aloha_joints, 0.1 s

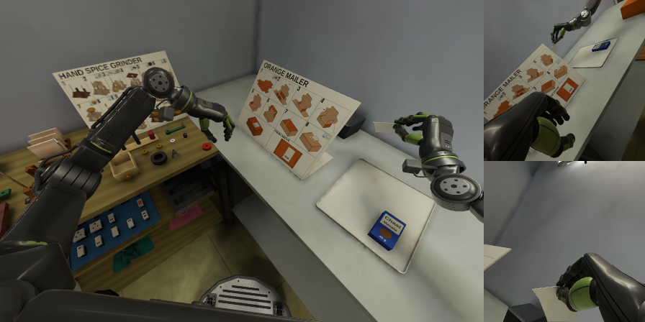R joints 82 85 -103 112 131 43 -29, 557 -409 1039, 90 14 -42, 45 -28 85, 0, tips 15 39 124, 21 51 125, 4 52 126, -12 56 121, -27 50 109. L joints 62 38 -44 92 91 -79 -30, 512 118 981, 3 -13 -99, -27 95 -14, 24, tips 15 -27 124, 21 -66 126, 4 -66 125, -13 -67 121, -28 -69 109. Torso joints 382. Base. Head 6 49. Camera 100 6 1348, 66 7 -75, 10 -99 0
[1.089, 0.663, -0.762, 1.612, 1.592, -1.378, -0.532, 0.25, 0.015, -0.027, 0.124, 0.021, -0.066, 0.126, 0.004, -0.066, 0.125, -0.013, -0.067, 0.121, -0.028, -0.069, 0.109, 1.425, 1.492, -1.796, 1.963, 2.281, 0.752, -0.500, 0.00, 0.015, 0.039, 0.124, 0.021, 0.051, 0.125, 0.004, 0.052, 0.126, -0.012, 0.056, 0.121, -0.027, 0.050, 0.109, 0.382, 0.000, 0.000, 0.000, 0.101, 0.849]

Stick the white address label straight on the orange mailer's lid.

[1.089, 0.661, -0.762, 1.609, 1.591, -1.378, -0.534, 0.26, 0.015, -0.027, 0.125, 0.021, -0.067, 0.126, 0.004, -0.067, 0.125, -0.013, -0.067, 0.121, -0.028, -0.069, 0.109, 1.405, 1.591, -1.790, 2.082, 2.268, 0.764, -0.520, 0.00, 0.015, 0.045, 0.122, 0.021, 0.047, 0.123, 0.004, 0.051, 0.125, -0.012, 0.056, 0.121, -0.027, 0.050, 0.109, 0.382, 0.000, 0.000, 0.000, 0.101, 0.849]
